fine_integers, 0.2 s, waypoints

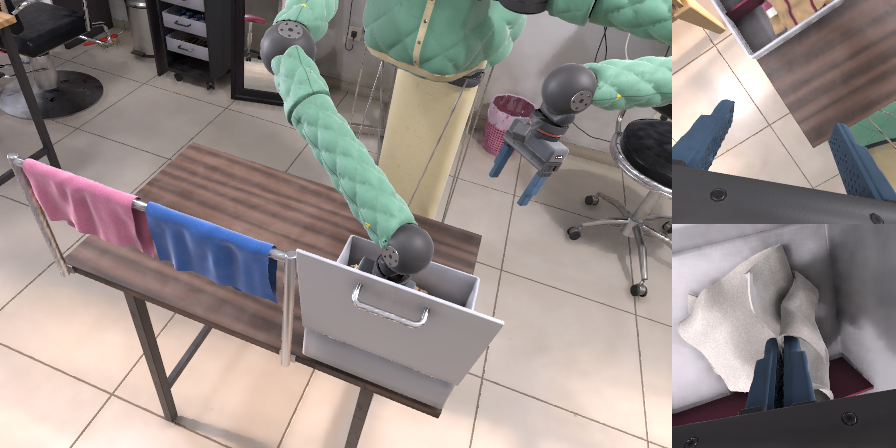R 778 341 852, 7 -23 -97, 27 -93 24, 3. L 487 458 1072, 17 -10 -98, -49 -87 0, 80. Camera 1330 587 1653, -62 -38 -69, -60 80 10
77778,34072,85224,28751,4097,530,298,48729,45816,107159,29791,-7710,2973,8042

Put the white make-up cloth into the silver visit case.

77792,34056,85226,28749,4095,529,531,48741,45793,107163,29797,-7719,2968,8042
